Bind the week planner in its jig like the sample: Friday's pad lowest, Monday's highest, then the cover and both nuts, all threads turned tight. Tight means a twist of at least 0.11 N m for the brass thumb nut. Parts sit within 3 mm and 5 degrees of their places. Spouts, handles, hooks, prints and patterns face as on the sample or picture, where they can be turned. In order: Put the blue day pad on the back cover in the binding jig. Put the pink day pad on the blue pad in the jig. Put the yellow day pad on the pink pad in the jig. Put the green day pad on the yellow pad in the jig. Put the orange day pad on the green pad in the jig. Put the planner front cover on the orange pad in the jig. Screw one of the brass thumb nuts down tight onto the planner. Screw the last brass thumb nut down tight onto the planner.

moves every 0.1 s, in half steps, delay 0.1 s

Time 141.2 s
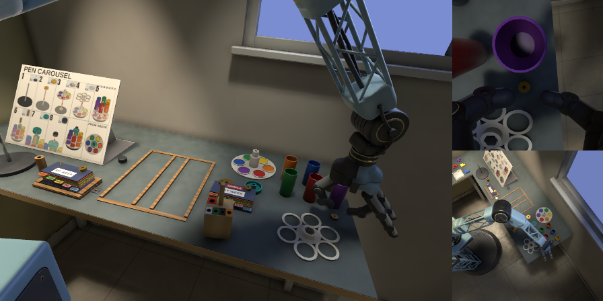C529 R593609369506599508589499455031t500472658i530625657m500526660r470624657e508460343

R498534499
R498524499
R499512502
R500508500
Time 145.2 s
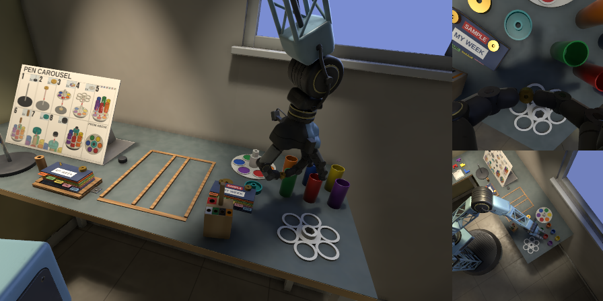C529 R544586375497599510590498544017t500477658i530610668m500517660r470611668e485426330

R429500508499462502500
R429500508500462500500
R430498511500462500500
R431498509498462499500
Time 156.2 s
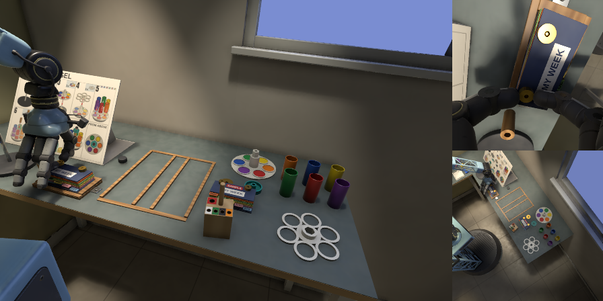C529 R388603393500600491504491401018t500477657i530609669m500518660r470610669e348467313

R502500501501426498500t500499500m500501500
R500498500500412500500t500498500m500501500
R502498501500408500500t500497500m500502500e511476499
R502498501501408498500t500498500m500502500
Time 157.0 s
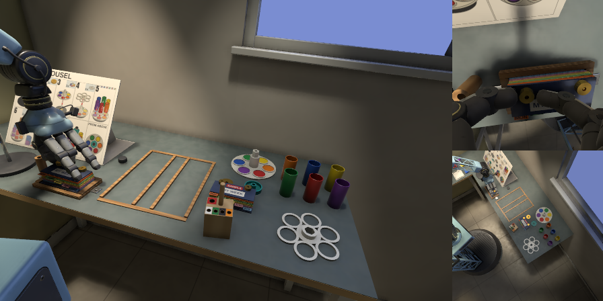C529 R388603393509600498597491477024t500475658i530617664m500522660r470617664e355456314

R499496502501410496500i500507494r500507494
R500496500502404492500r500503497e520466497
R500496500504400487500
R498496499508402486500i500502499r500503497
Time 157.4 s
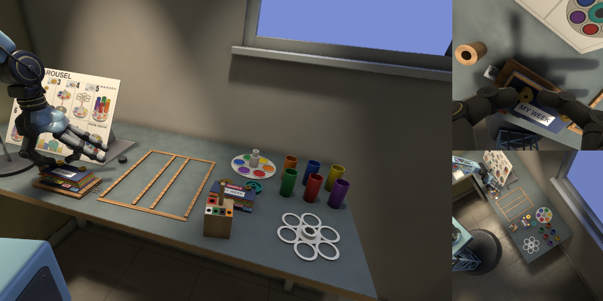C529 R388603394512599507588486546024t500475658i530623658m500522660r470620661e360448314

R500498500507408490500
R502498501506414495500
R502498501502422499500r500503497
R502498501500428500500i500501499r500503497
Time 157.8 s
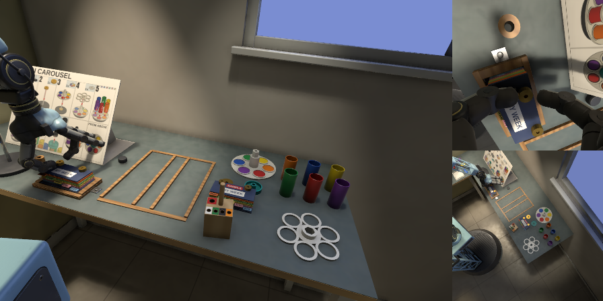C529 R388602394507598519535480592024t500475658i530623658m500522660r470618663e374437319

R500498500500430500500r500503497
R500500500500432500500r500504497
R502500501500432500500
R502500501496426501500
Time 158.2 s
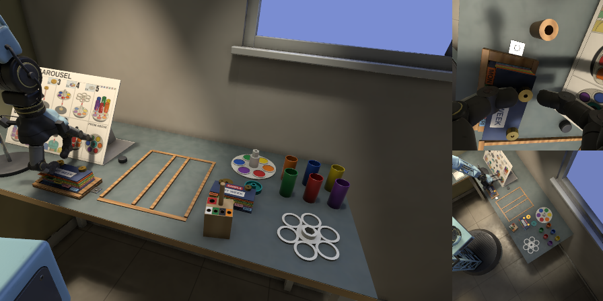C529 R388602394498598520484480597024t500475658i530623658m500522660r470619662e393431328

R502502501490416497500r500505496
R502502501489408495500r500505496
R498502499488402492500r500504496
R500502500488398492500e553512532
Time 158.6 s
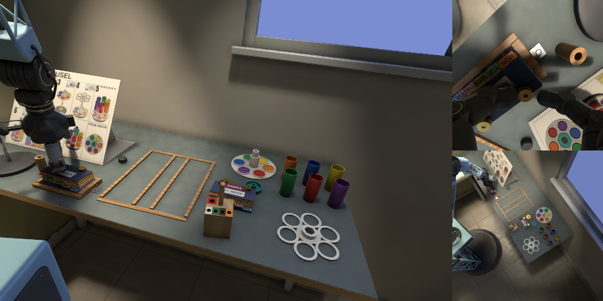C529 R387603394492599510431487571024t500475658i530623658m500522660r470623659e409430337

R502504499493398494500r500503497
R502504499497398497500r500503497
R502502499498396499500
R501502498498396499500
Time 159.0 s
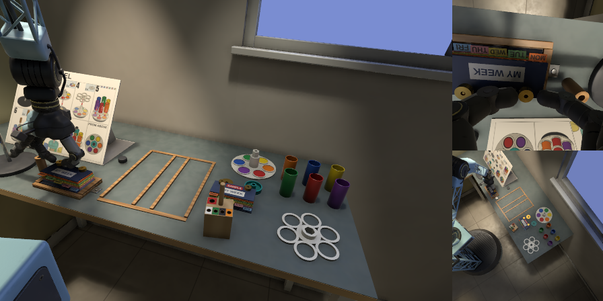C529 R387603393491600500400491502024t500475658i530623658m500522660r470621660e421433343

R501500498500396500500
R501500498500398500500r500503497
R502500499500398500500
R502500501500398500500
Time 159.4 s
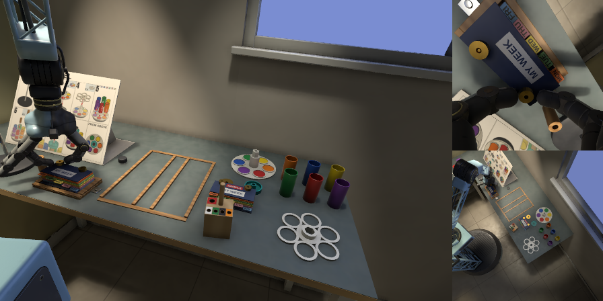C529 R388603393494600494428491431024t500475658i530623658m500522660r470620661e433437348

R500500500500396500500r500503497e534522518
R501502498501396498500
R500500500501396498500r500503497
R501500498501398498500r500503497
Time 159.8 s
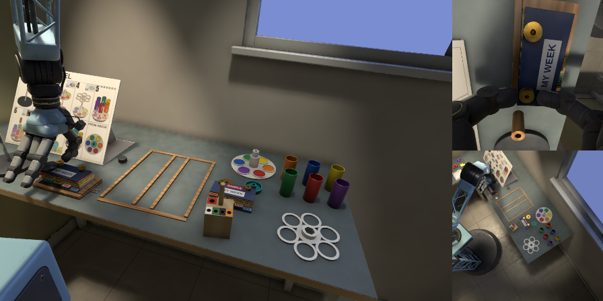C529 R388603393500600491497491400024t500475658i530623658m500522660r470618663e440442352

R502500501500398500500r500506494
R501500498500404500500
R502502501501420498500
R500500500501446498500
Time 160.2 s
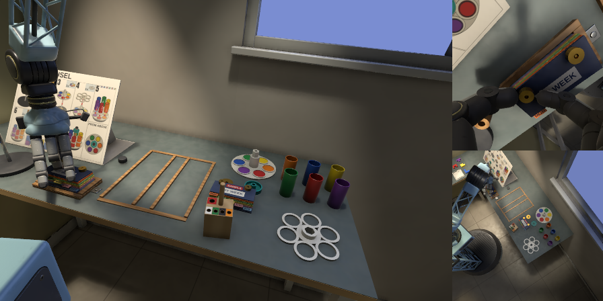C529 R388603393505600493562491422024t500475658i530623658m500522660r470619662e446446354

R501500498500476500500
hold
R500500500500500500500
hold
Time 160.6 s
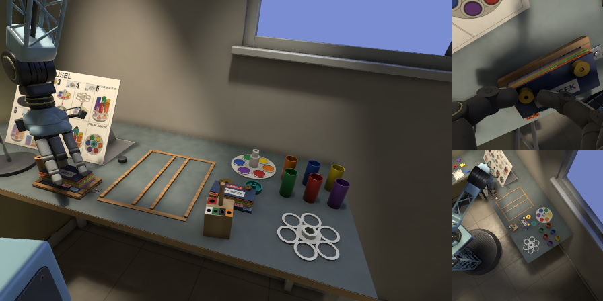C529 R388603393506600494571491430024t500475658i530623658m500522660r470619662e447446355

hold
R500502500t500503500m500497500
R498502499t500505500m500495500
R498502499m500495500
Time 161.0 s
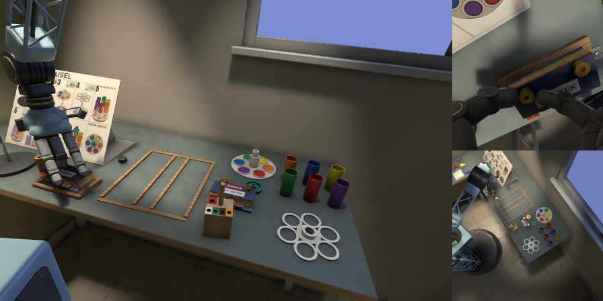C529 R388603393506600494571491430020t500477658i530623658m500520660r470619662e446446355

Rt500499500m500495500
Rt500500499i500501499m500498499
R501500498500504500500i500498502m500497498r500503498
R500500500500526500500t500503499i500496503m500497498r500501500
R498500499499552502500i500495504r500499501
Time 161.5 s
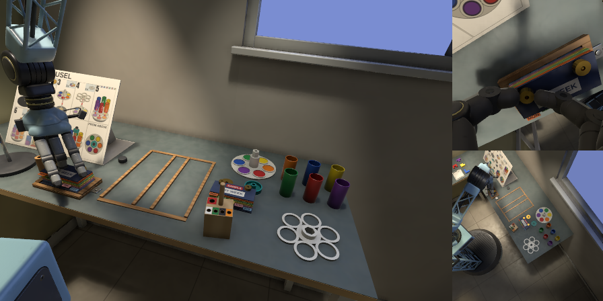C529 R388604393506600493565491424017t500478658i530621661m500518660r470620661e446446355

R500500500499578502500r500497502
R500500500500596500500r500497502
R500500500498602499500i500502499
R500500500499604502500r500496503
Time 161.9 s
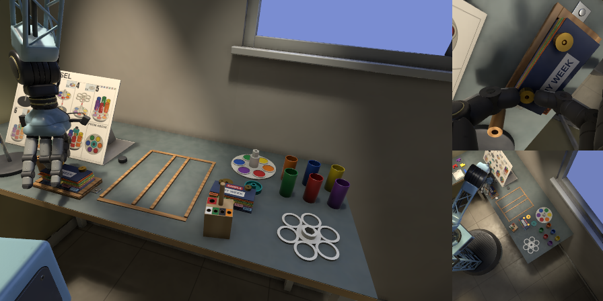C529 R387604393501600491505491401017t500478658i530614666m500518660r470616664e441443353

R502500499499604502500r500495504
R501500498500604500500e460476480
R500500500500604500500i500499501r500498501
R500500500499604502500
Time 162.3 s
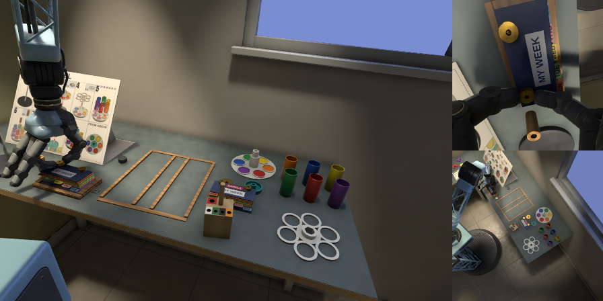C529 R387604393494600494433491426017t500478658i530616664m500518660r470612668e434438349

R500500500499604502500
R500500500500602500500i500500499r500498501
R498500499500602500500
R499500498499604502500e435484472
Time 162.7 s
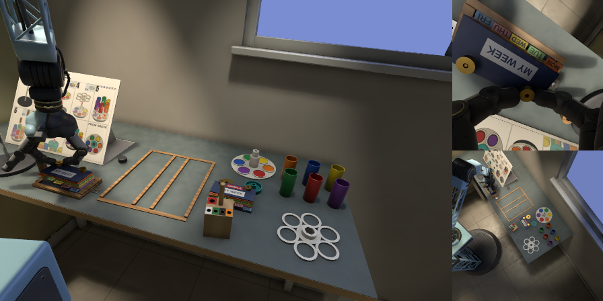C529 R387604393491600500401491495016t500478658i530613667m500518660r470610668e424434344

R498500499499604502500
R498500499502604501500
R499500498505602506500
R499500498510602509500
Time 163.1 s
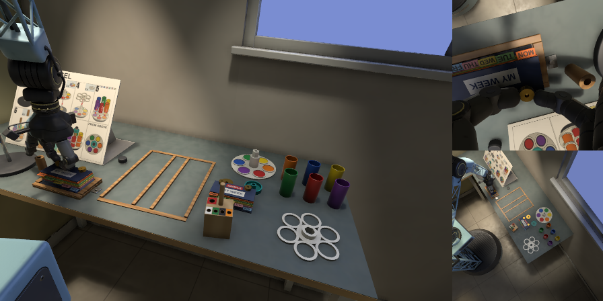C529 R388604394492599509433487573016t500478658i530610669m500518660r470610668e411432338

R501502498510600509500
R496502499511596505500
R496502499508586502500
R494502498504574501500
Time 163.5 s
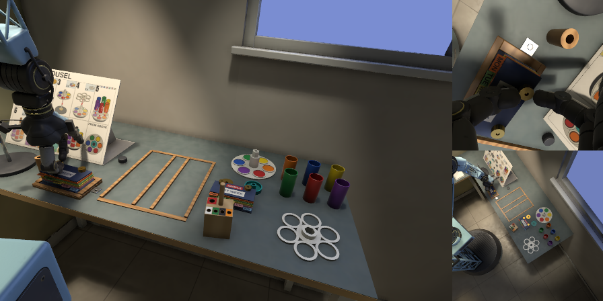C529 R388603394497598519488481597015t500478658i530610669m500517660r470610668e397431331

R496504501502570499500
R495504503501570498500
R491504502501570498500
R495504503500572500500
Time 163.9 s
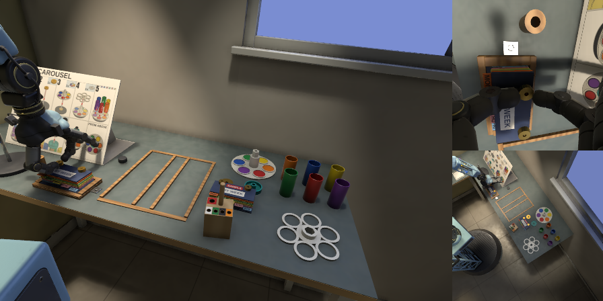C529 R388603393508598517545481587015t500478658i530610669m500517659r470610668e376436321

R497504503499578502500
R497504503497584503500
R498504501494592507500e428564475
R500504500492598512500
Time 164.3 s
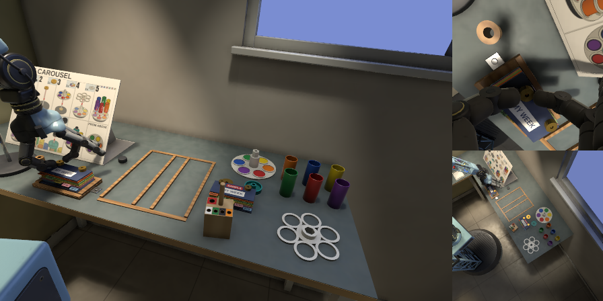C529 R388603394513599509585485550016t500478658i530610669m500518659r470610668e360447314

R501504498492598512500
R502504499496594507500
R501504498497592503500e468544495
R501504498499590502500
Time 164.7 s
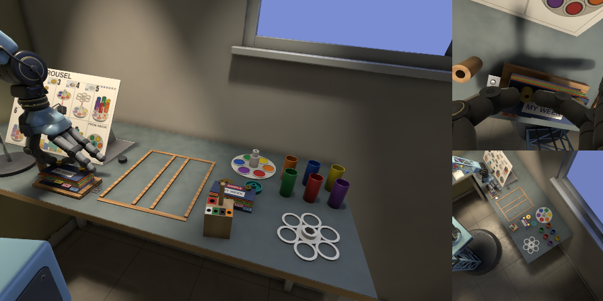C529 R388603393509600499598491482016t500479658i530610669m500518659r470610668e354456313

R501504498499590502500
R501504496498590501500e478538498
R501504496498590501500
R501504498498590501500
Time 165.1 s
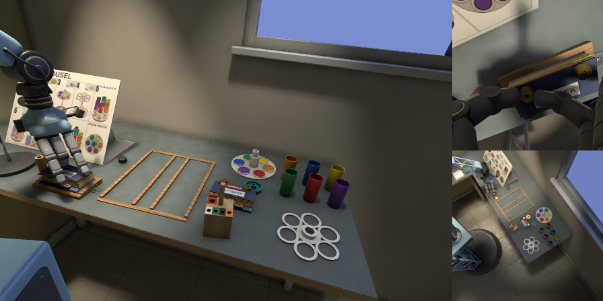C529 R388603393506600494565491424016t500479658i530610669m500518659r470610668e349463312

R501504496498592501500e489526503
R501504496498588501500
R501504498500574500500
R501502496500550500500e494514498
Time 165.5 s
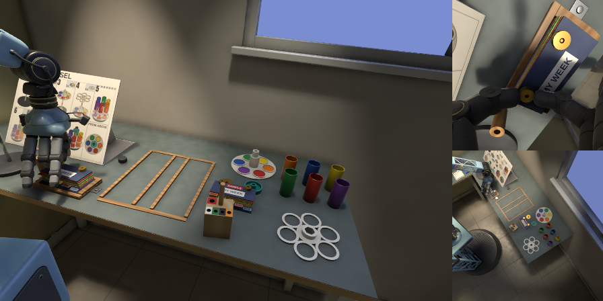C529 R388603393501600492507491401016t500479658i530610669m500518659r470610668e348467313

R501502496498524499500
hold
hold
Rt500501499i500505497m500499500
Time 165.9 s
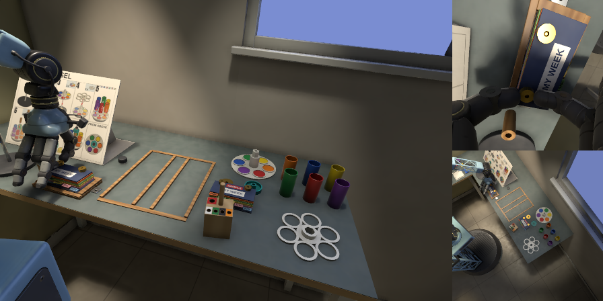C529 R388603393500600491496491400016t500478658i530610669m500518659r470610668e347469313

R501502498500494500500i500502499
R502500499500474500500t500499500i500499500m500501500
R502500499500448500500i500498502
R500500500500426500500t500499500i500498502m500501500e506484500
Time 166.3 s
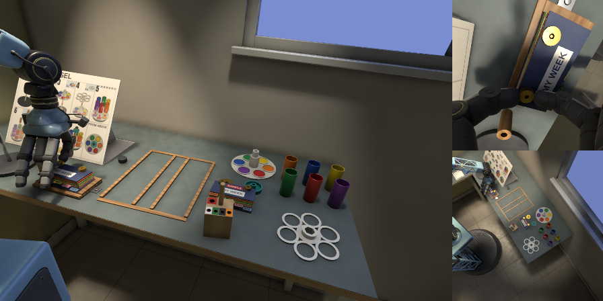C529 R388603393502600491516491402018t500477658i530610668m500519660r470610668e348467313

R500498500500412500500t500499500i500501500m500501500
R500498500500408500500t500497500m500503500e509476497
R502498501501408498500
R502498501501410498500t500499500i500503498r500503498
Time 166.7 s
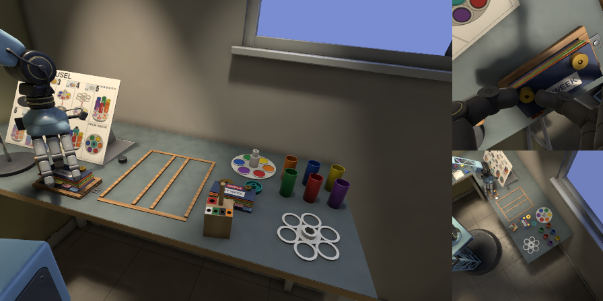C529 R388603393507600494579491439023t500475658i530611668m500521660r470610668e350462313

R502498501500410500500i500508494r500509494e516468501
R502498501500410500500i500509493r500512492
R500498500501410498500r500510492
R499498502501408496500i500506495r500506495
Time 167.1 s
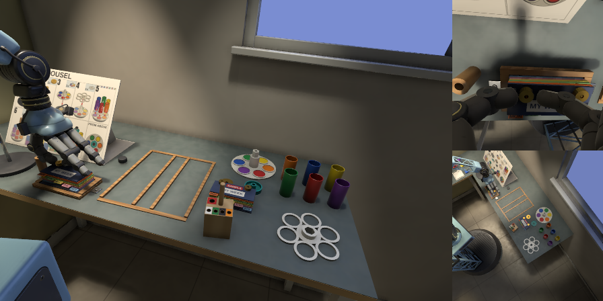C529 R388603393509600499599491494024t500475658i530619662m500522660r470621661e355455314

R502498501502404492500i500505495r500504496e520466497
R500496500506400487500i500504496
R498496499508402488500i500503497
R500496500507408490500i500503497r500505496
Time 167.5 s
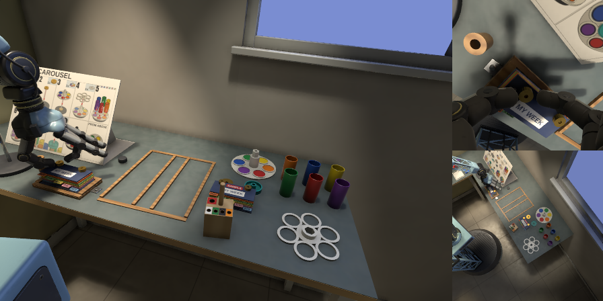C529 R388603393513599510577483561024t500475658i530620661m500522660r470621660e361446313

R502496501506416493500
R500498500503422497500r500504496
R500500500500428500500i500503497r500501499
R502500501500430500500i500503497
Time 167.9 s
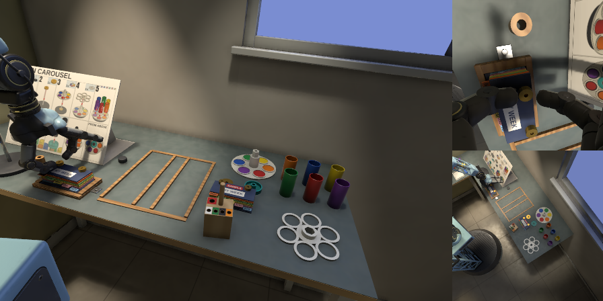C529 R388603394507598519529480594024t500475658i530619662m500522660r470625657e377435321

R502498501500430500500i500503497
R500498500498432501500i500503497
R502500501496426501500i500503497
R502502501492416498500
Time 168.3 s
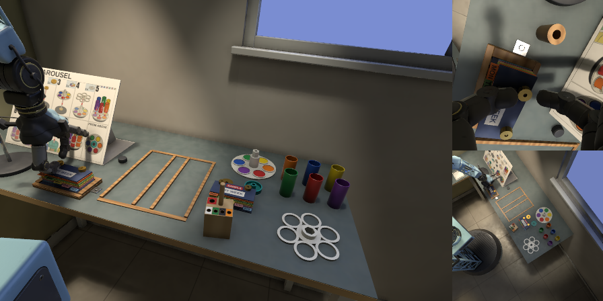C529 R387603394496598519477481595024t500475658i530616664m500522660r470625657e397430330

R500502500489408495500i500505496
R500502500486402492500i500506495e557510533
R500504500488400492500
R501504498493398494500i500505496
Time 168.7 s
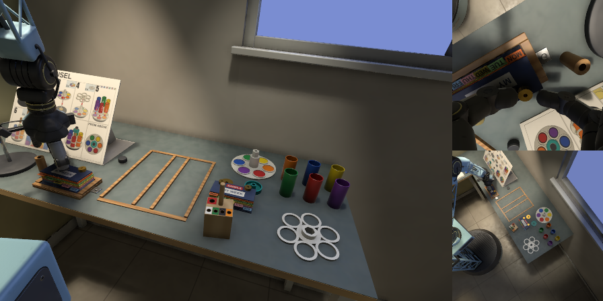C529 R387603393492600506418490557024t500475658i530619662m500522660r470625657e410431338

R502502499499396498500i500505496
R502500499500396500500i500505496
R502502499498398499500i500503497
R501502498498398499500e551518525
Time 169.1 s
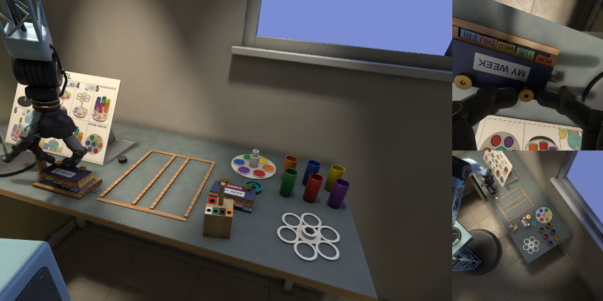C529 R387603393491600499402491483024t500475658i530623659m500522660r470625657e424434344

R498500499500396500500
R501500498500396500500
R502500501500398500500
R500500500500398500500
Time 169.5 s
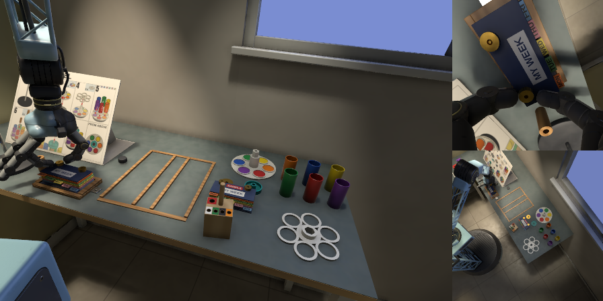C529 R388603393495600493442491419024t500475658i530624657m500522660r470625657e434438349

R501500498501396498500
R500500500501396498500e525520516
R500500500500398500500
R500500500500398500500
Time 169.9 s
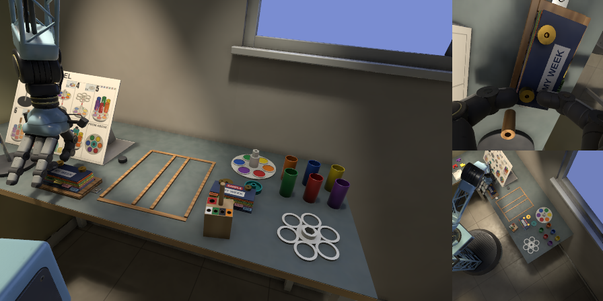C529 R388603393501600491516491402024t500475658i530624657m500522660r470625657e441442352

R502500501500404500500
R501500498501420498500
R500500500501446498500
R498500499500476500500e513508506
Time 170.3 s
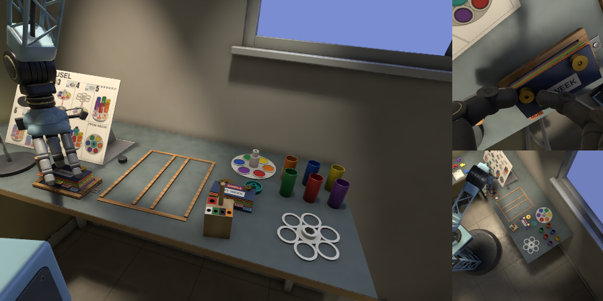C529 R388603393506600494568491428024t500475658i530624657m500522660r470625657e445445354

R500500500500494500500
hold
hold
hold
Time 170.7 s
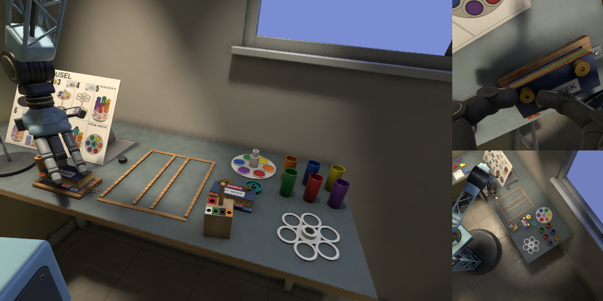C529 R388603393507600494571491430024t500475658i530624657m500522660r470625657e446446355

R501504498t500501500m500499500
Rt500505500m500496500
R499504498m500495500
hold
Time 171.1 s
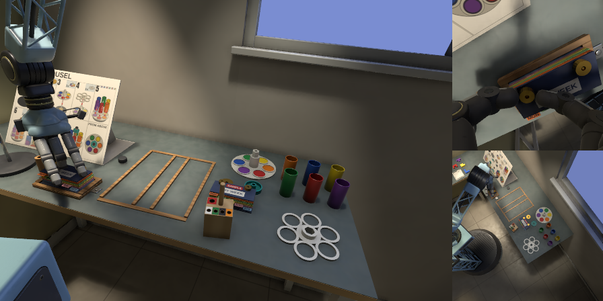C529 R388604393506600494570491430018t500478658i530624657m500519660r470625657e446446355

R501500498t500499500m500499500
R501500498500504500500t500500499i500496503m500497498r500496503
R501500498500526500500i500493506r500494506
R500500500499552502500t500502499i500492506m500497499r500493506
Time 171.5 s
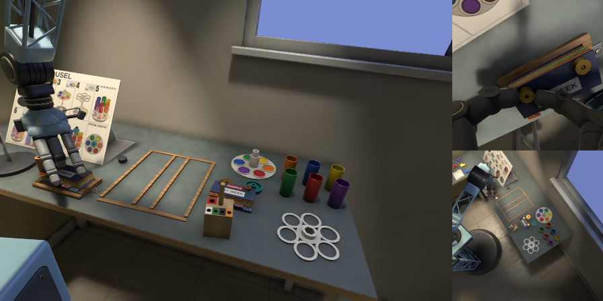C529 R388604393506600493565491424018t500477658i530621660m500518659r470622659e445446355

R502500501499578502500i500493505r500492506
R502500501500596500500i500493505r500493505
R500500500500602500500i500495504r500494504
R498500499499604502500i500496503r500495503
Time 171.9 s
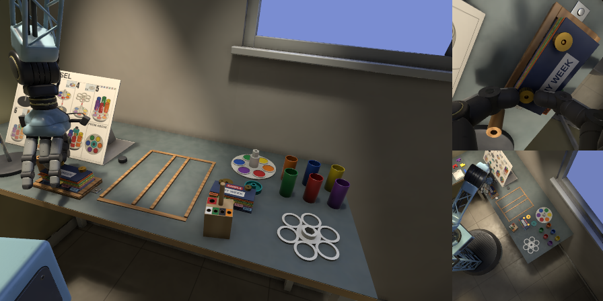C529 R387604393500600491504491400017t500477658i530613666m500518659r470613666e441443353

R500500500499604502500i500497502
R502500501499604502500
R500500500500604500500
R500500500500604500500
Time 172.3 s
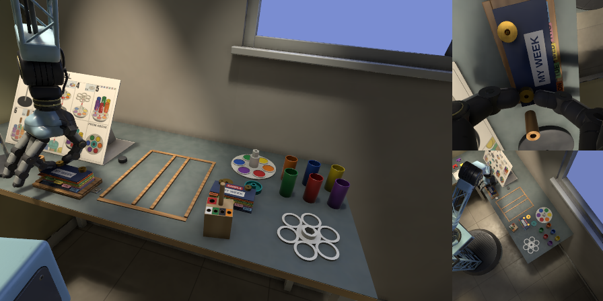C529 R387604393494600494433491427017t500478658i530610668m500518660r470610668e434438349

R500500500499602502500e450478477
R500500500499602502500
R500498500500604500500
R501500498500604500500
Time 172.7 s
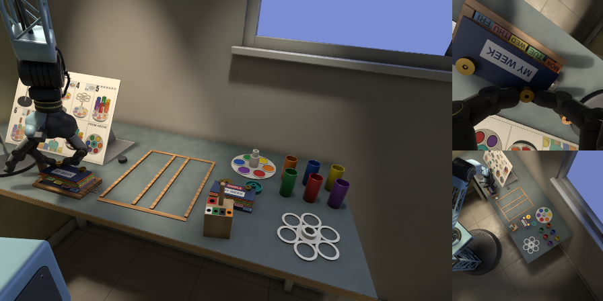C529 R387604393491600501401491505017t500478658i530610668m500518660r470610668e423434344

R500500500500604500500
R500500500501604502500
R498500499505602506500
R499500498510602509500
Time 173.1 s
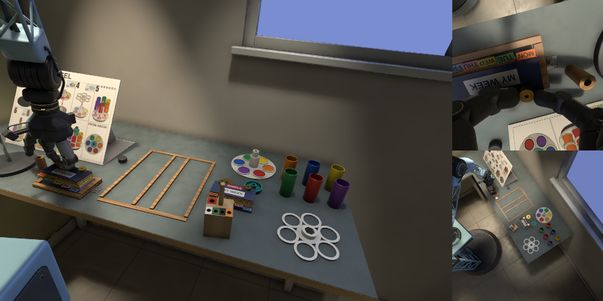C529 R388604394492599508426489566017t500478657i530610668m500518660r470610668e411432338

R499502498512600510500r500499501
R499502498510596507500
R498502499508586502500
R496504499504574499500
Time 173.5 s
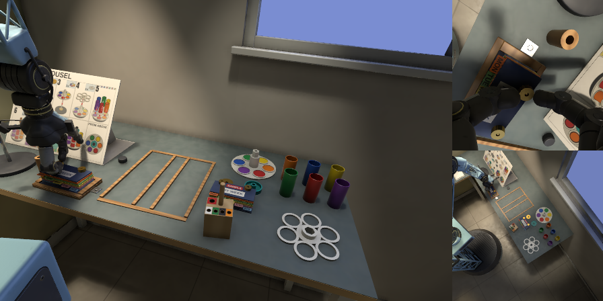C529 R389603394497598519488481597015t500478657i530610668m500517659r470609668e397431331

R494504498502568499500
R496504501500570500500
R496504501500570500500e389544446
R496504501501572498500
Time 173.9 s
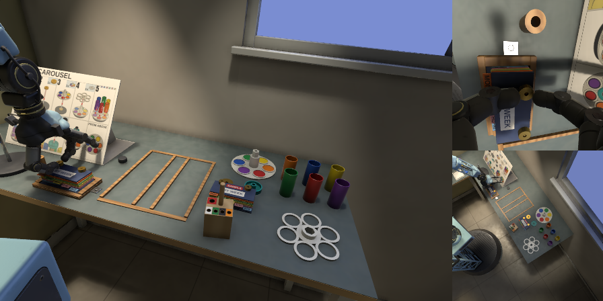C529 R389604393507598517539481590015t500478657i530610668m500517659r470609669e376436321

R494504500500578500500
R496504501497586503500
R499504502494592507500
R500504500492598512500
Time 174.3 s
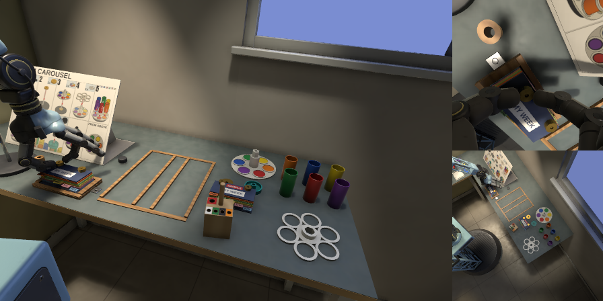C529 R388603393513599509585485550016t500478657i530610668m500517659r470609669e359448313

R501504498494598513500
R502504499495594509500
R501504498497592503500
R501504498498590501500e469544493
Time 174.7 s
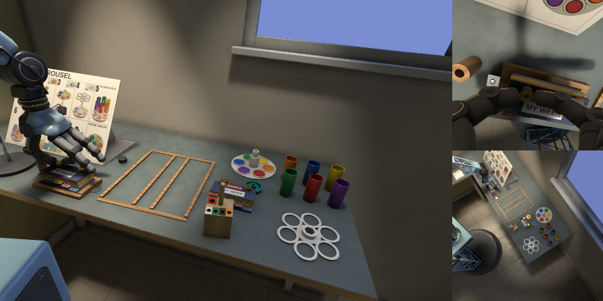C529 R388604393509600499598491481016t500478657i530610668m500517659r470609669e354455314

R501504496498590501500
R501504498498590501500
R501504498500590500500e482534499
R501504498500590500500
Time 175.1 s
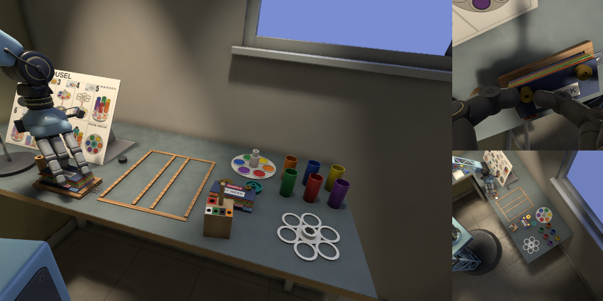C529 R388604393506600494564491424016t500478657i530610668m500518659r470609669e350463313

R501504496498592501500e489528503
R501504496498586501500
R501502498498574501500
R501502496499552502500e496510501
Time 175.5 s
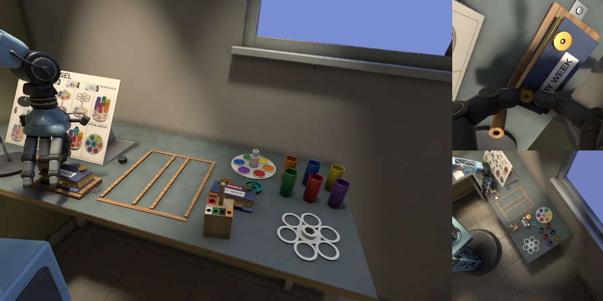C529 R388604393501600491507491401017t500478657i530610668m500518659r470609669e348467313

R502504499500524500500
hold
hold
hold
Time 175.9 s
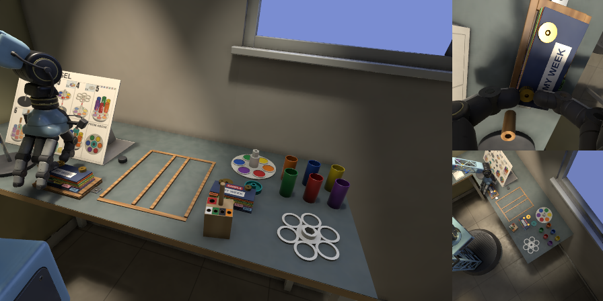C529 R388604393500600491496491400017t500478657i530610668m500518659r470609669e347469313

R501500498t500501500m500499500
R501500498500494500500t500500501m500499500
R502500499500474500500t500499500m500501500
R502500499500448500500
R502500499500426500500t500498500m500502500e508484500
